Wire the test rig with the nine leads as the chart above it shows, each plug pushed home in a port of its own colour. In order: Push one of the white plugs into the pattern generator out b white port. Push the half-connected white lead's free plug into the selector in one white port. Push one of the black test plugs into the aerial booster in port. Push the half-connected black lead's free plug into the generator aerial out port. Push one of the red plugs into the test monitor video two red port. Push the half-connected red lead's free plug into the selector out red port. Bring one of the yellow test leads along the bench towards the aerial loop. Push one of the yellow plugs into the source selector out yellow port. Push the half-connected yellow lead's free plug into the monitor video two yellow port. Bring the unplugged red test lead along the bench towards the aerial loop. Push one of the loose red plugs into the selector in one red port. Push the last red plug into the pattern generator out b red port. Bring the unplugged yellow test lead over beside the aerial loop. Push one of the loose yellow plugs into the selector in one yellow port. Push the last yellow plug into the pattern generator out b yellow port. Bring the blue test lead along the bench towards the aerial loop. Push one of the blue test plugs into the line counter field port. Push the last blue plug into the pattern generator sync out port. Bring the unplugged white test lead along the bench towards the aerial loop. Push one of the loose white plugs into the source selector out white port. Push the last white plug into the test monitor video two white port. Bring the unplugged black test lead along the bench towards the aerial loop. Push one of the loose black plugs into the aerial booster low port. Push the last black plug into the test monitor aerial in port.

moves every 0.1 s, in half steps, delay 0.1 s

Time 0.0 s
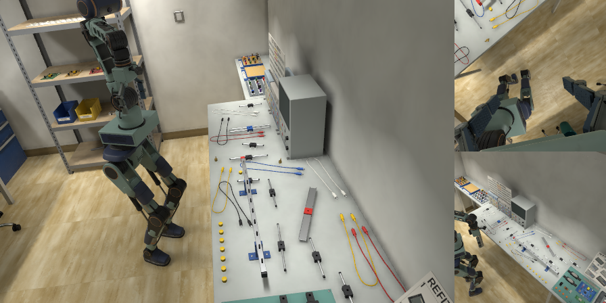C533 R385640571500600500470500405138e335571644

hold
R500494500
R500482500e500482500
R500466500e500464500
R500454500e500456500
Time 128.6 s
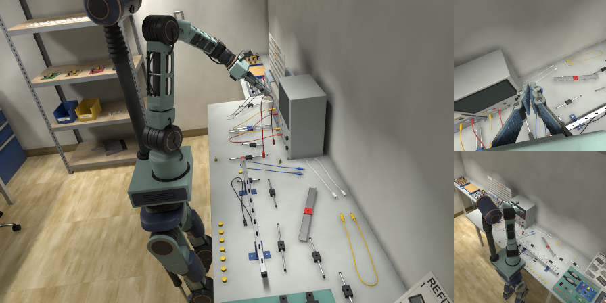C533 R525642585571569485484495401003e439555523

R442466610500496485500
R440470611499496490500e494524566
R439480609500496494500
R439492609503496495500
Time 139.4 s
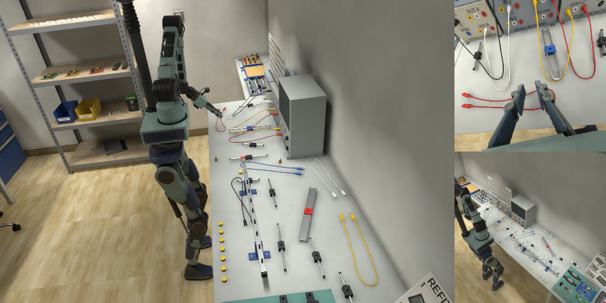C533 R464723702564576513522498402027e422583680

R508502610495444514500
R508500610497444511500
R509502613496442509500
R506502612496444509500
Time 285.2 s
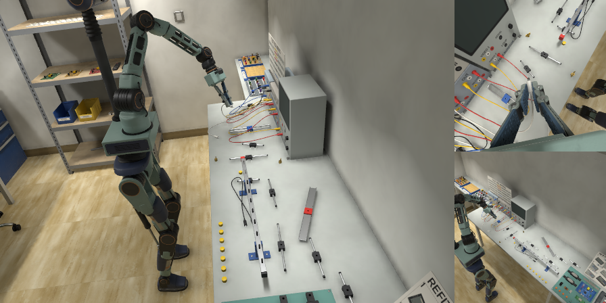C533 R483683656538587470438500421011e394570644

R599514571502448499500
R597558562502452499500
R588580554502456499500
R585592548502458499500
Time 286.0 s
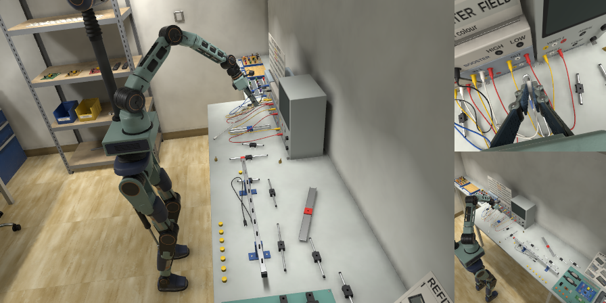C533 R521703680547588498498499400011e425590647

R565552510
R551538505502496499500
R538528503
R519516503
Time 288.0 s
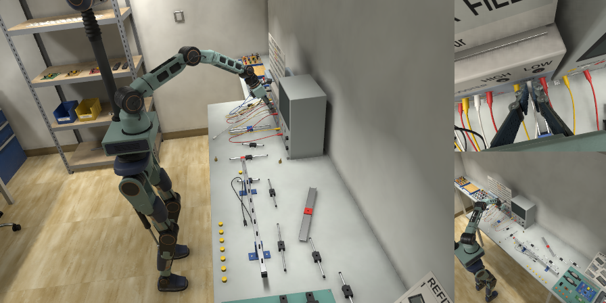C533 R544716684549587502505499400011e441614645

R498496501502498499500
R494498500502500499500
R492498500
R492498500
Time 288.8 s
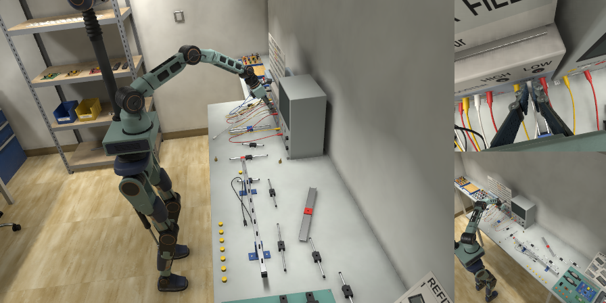C533 R544716684549587503506500400011e441613645

R492498500501500502509
R492498500
hold
R498500499
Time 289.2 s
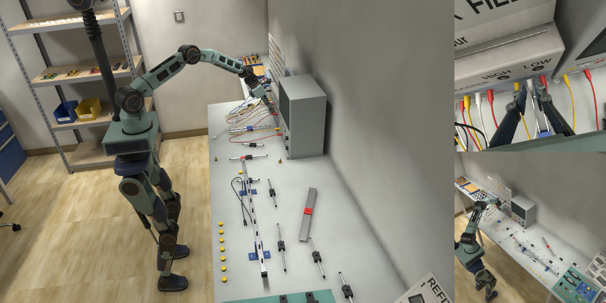C533 R542716684549587503506500400020e441612645

R485486498
R468470498500502500506
R455454493500506500500
R446454483500514500500
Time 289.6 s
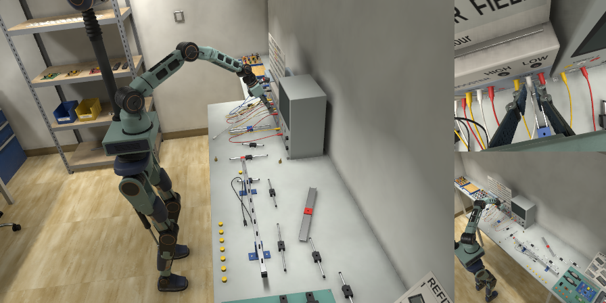C533 R539713684549587503505501400020e438607645

R442470459498532501500
R439490441498550501500
R442500436498556501500
R442502435498558501500
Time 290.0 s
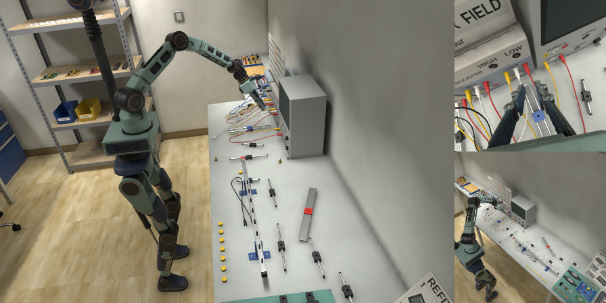C533 R527706676549587492483501401026e427596650

R441500433498560501500
R441502433498560501500
R441502433498558501500
R441502433498558501500
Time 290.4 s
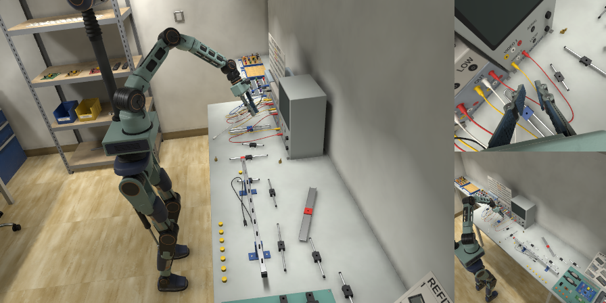C533 R514706661541587473443501418026e418594656

R440502435498558501500
R440502435499556502500
R439502433499556502500
R441500433498558501500
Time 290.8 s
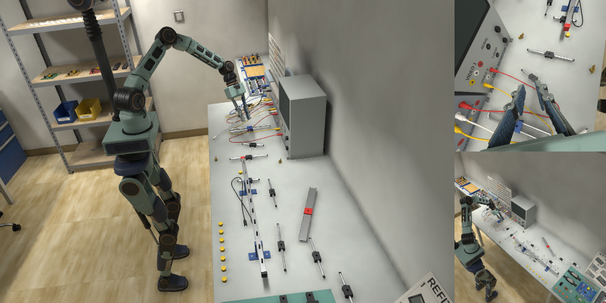C533 R501706647526587458414501449026e414594658

R440502437498558501500
R443504440498556501500
R451512445498556501500
R457526455501556502500e530516490
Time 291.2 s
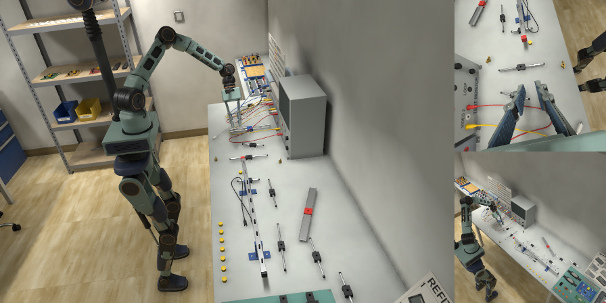C533 R488706633505587451400501490026e414593658

R469542467501556502500e543532491
R480554478500554500500e548548496
R489560490498546501500e549556498
R495560497499540502500e547558496
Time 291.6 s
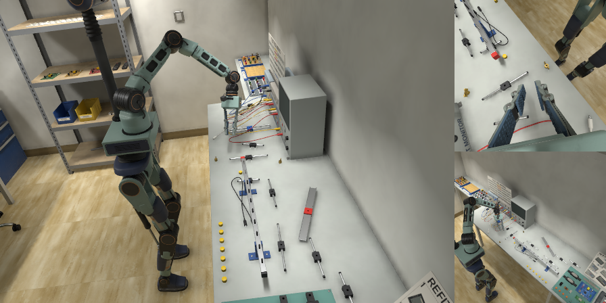C533 R481715625485587453405501532026e422600657

R498546501500530500500
R500532500502522499500
R501516502
R500504500
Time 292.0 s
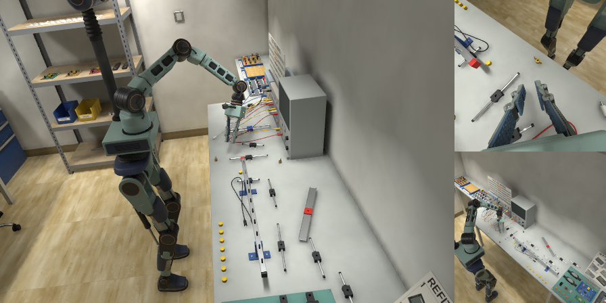C533 R480725625473586458416500554026e430610656

R498500501499500498500
hold
R502500499500500500500
hold
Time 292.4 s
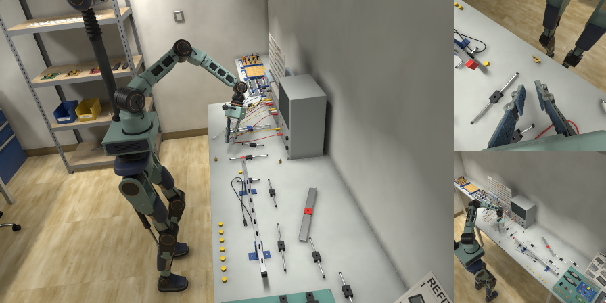C533 R480726625473587458417501555026e430610656

R500500500
hold
B499503500
B496508500
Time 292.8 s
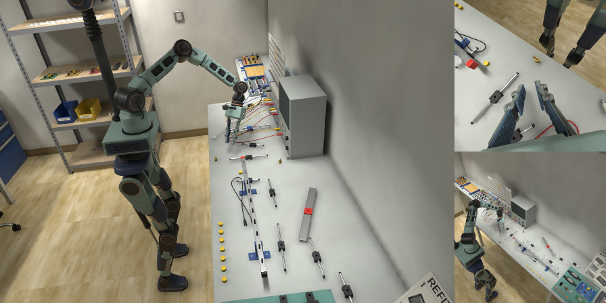C533 R480726625473587458417500555026e431610656

B494514500
B491520500
B489525500
B487530500
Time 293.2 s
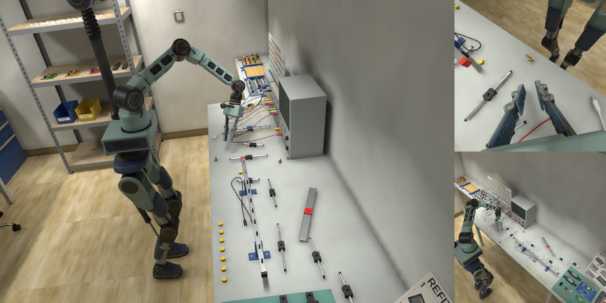C533 R477726631472587458417500555026e428610661

B486532500
B485534500
B485535500
B484536500
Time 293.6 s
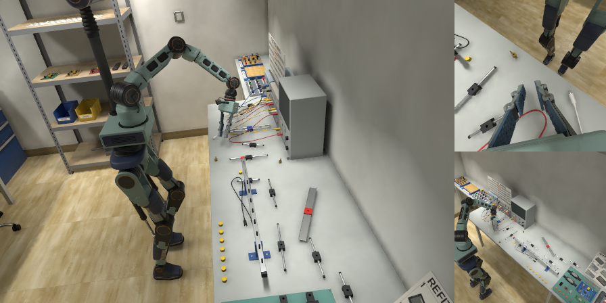C533 R470726645473587458417500555026e421610674

B485534500
B486532500
B488529500
B489525500
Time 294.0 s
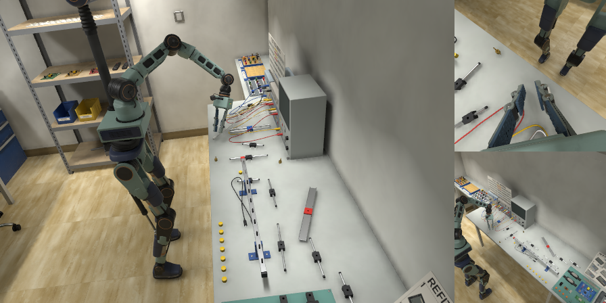C533 R462726660473587458417500555026e413610689

B491520500
B493515500
B496510500
hold
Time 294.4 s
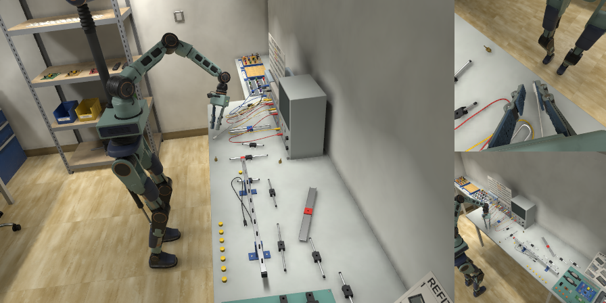C533 R458726668473587458417500555026e409610698

hold
hold
hold
hold
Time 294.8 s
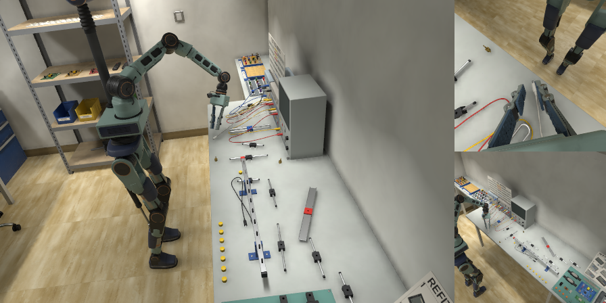C533 R458726668473587458417500555026e408610699

R498522501
R496544499500502500500
R494556500
R494556502
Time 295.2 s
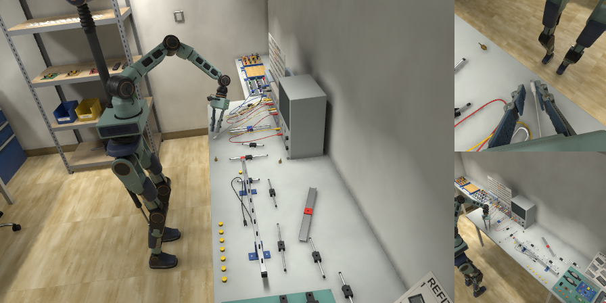C533 R457732668472586458417500556026e410613700

R496550501
R498536501
R500518500502500499500
hold
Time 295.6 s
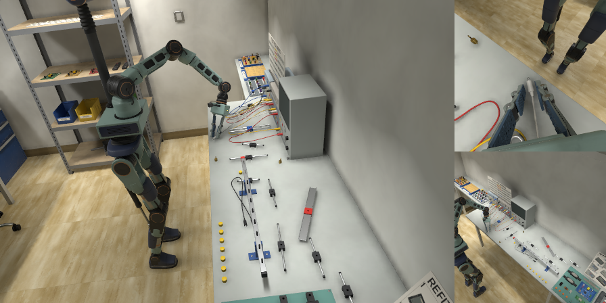C533 R457740668472586458417500556026e412620700

R500508500502500499490
R500508500500500500490
R500508500500500500490
R501508502500500500479
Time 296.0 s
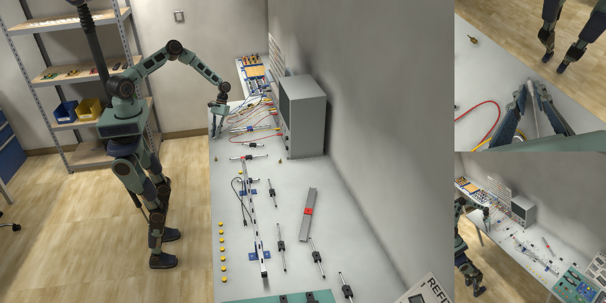C533 R457741668472586458417500556016e412620700

hold
hold
hold
hold
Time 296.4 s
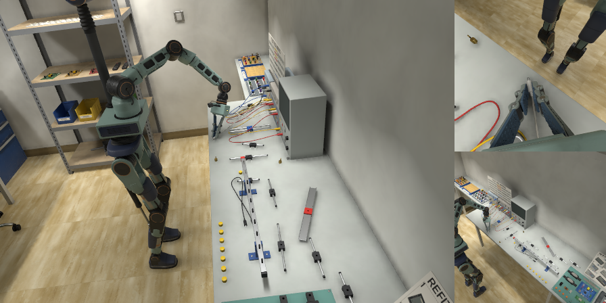C533 R457741668472586458417500556011e412621700

hold
hold
R504486507
R510462514502498499500
R515430517500492500500
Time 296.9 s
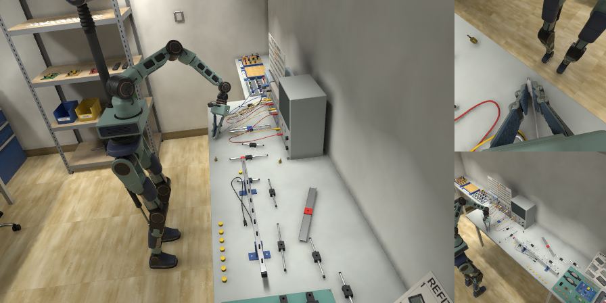C533 R457740669472587458417500556011e412620700

R518408514500482500500
R522396505500466500500
R523386494501450502500
R529392486498444501500
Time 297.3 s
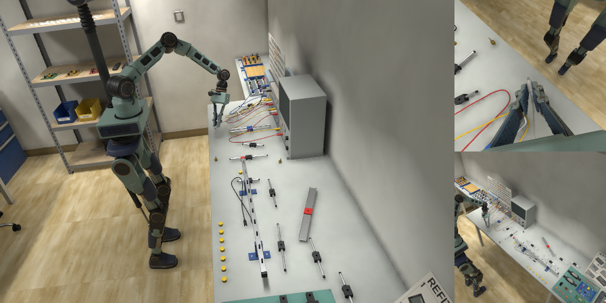C533 R461721671479587456410500543011e406607700

R539398482498442501500
R548408477498444501500
R559412472498444501500
R564422469500444500500
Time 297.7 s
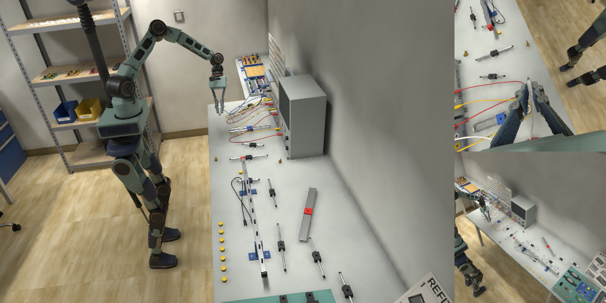C533 R469699668499587451400500501011e396590696

R569436470500442500500
R571462471500442500500
R572488473499444498500
R570514476499444498500
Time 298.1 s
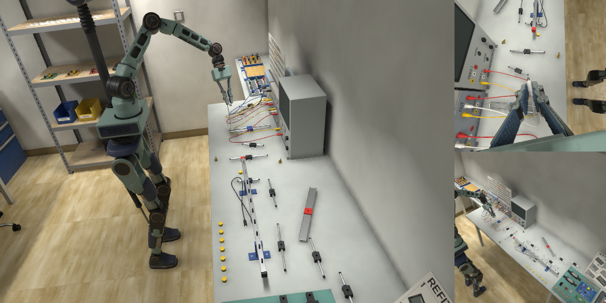C533 R484685661520587455409499459011e394580687

R573532477500442500500
R571550479502442499500
R570564482502442499500
R570576482502442499500
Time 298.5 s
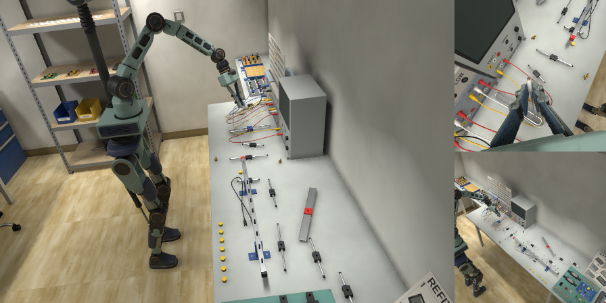C533 R500691656537587467434499425011e402580678

R572584481502442499500
R570586482502442499500
R570586482502444499500
R572586483502448499500
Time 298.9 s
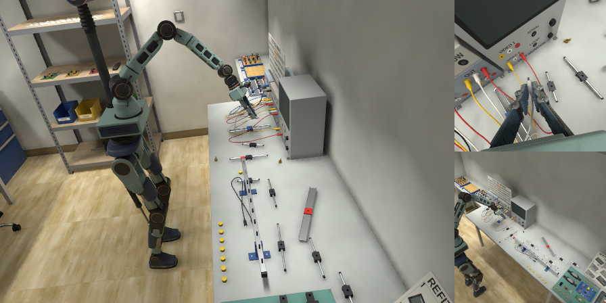C533 R515708652547587485472499404011e418587662

R573580487504456499500
R570564492504472499500
R563550496501486498500
R552538501
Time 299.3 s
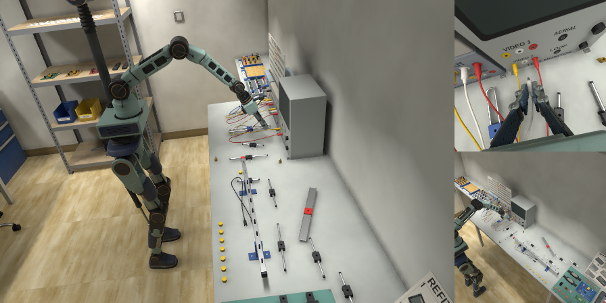C533 R531725649548587501504499400011e432604641

R538528503502500499500
R519514503
hold
hold
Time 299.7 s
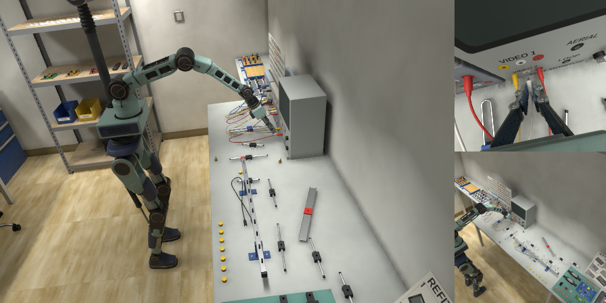C533 R539731650549587503506500400011e436615638

R500502500
hold
hold
hold
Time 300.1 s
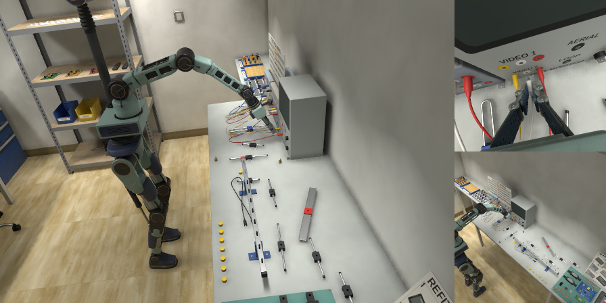C533 R539731650549587503506500400011e436616638

R508500500
R515500500500498500500
R515502502
R513500501
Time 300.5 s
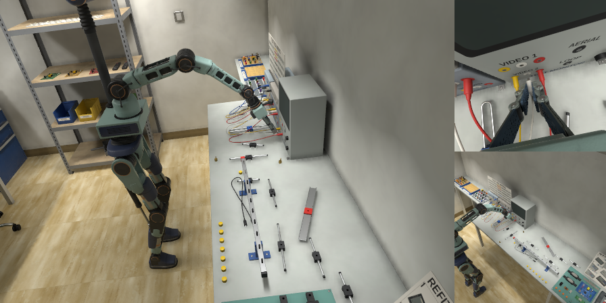C533 R541731650549587503507500400011e437617638

R515500500
R516498500
R519500501499500498500
R523498500498500494500
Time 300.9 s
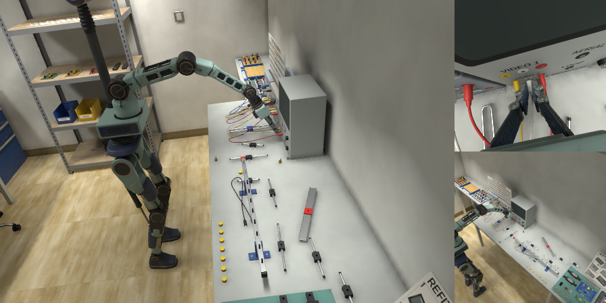C533 R543731650548588503507500400011e438620637

R525498502500500494500
R525496502500500494500
R523494500
R521494501
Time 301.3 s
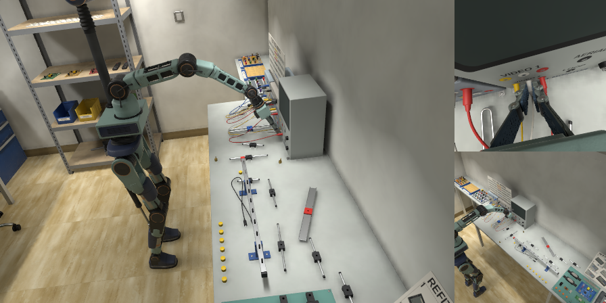C533 R545731650549587503507500400011e438623638

R511496501501500496500
R502496499501500498500
R498498501
R494498500500500500500
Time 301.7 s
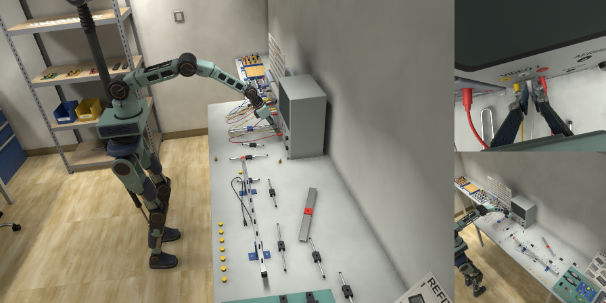C533 R545731650549587503507500400011e438622638

hold
hold
R494498500500500500510
R494498500500500500508
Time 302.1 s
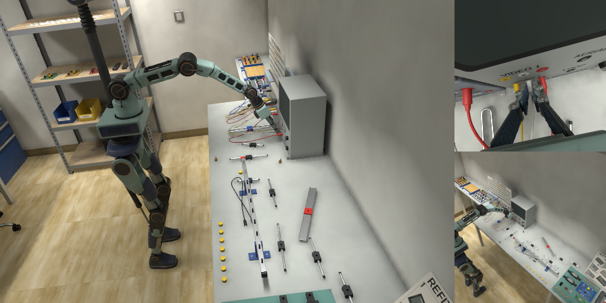C533 R545731650549587503507500400011e438621638

hold
hold
R492494500
R477478500
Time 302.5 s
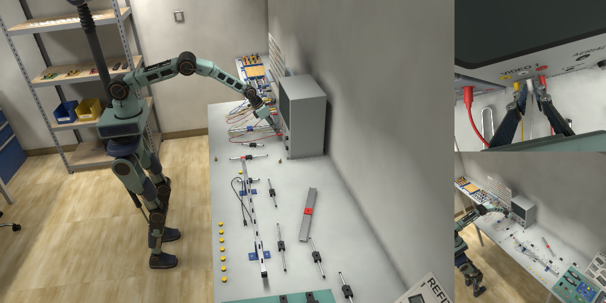C533 R544731650549587503507500400019e438621638

R462462495499498502507
R448452489499492502500
R431460474495480505500
R418478453490464509500
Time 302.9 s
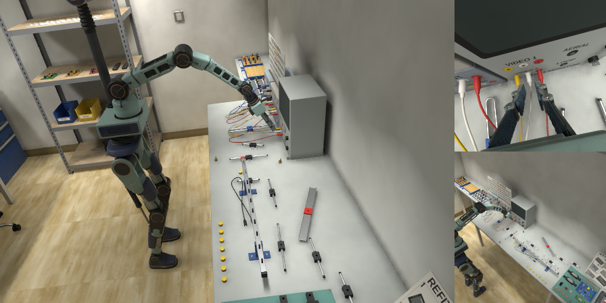C533 R537724649548587504509499400026e434609636

R413496442487452512500
R409502437487448514500e462474386
R407502437487446514500
R406502433485446514500
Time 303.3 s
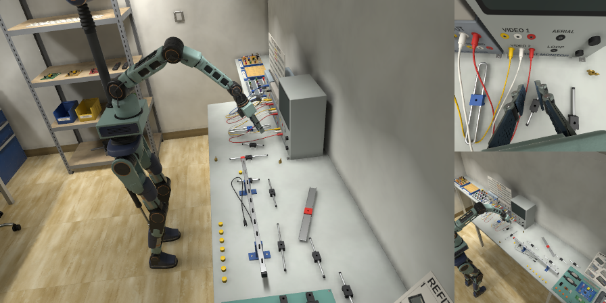C533 R518721638540591510540492409026e426598618

R407502435487446514500
R408502439487448514500
R407502435485448514500
R409502437485448514500
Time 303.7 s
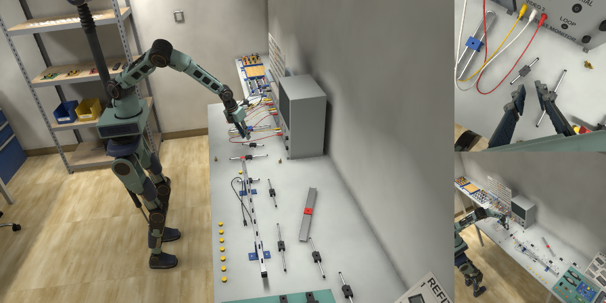C533 R497721624527595513573489433026e416594599

R406502433488446516500
R407502435487448514500
R409502437487450514500
R412504438485450514500
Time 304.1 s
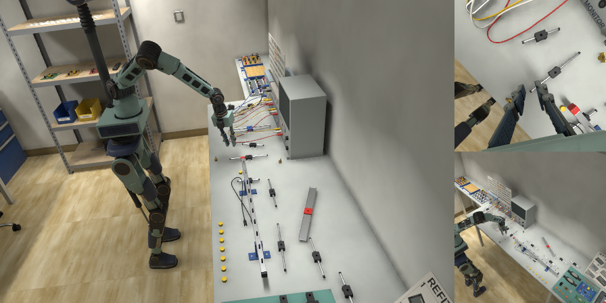C533 R477722610513599511594491467026e406592588

R421506444487452512500e466494474
R437512456488458509500
R455518468489468507500
R475522482493476504500
